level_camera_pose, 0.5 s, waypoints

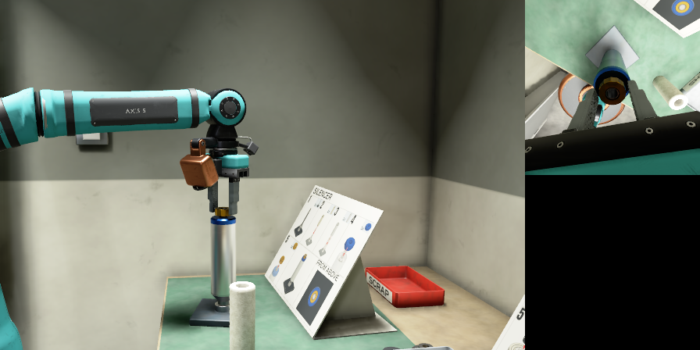R -87 195 1093, 0 100 0, 83 0 -56, 45. Camera 1268, 0 11 99, 100 -1 0
R478549523500600500583500444045

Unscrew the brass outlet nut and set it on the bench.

R478549523500600500588500453000
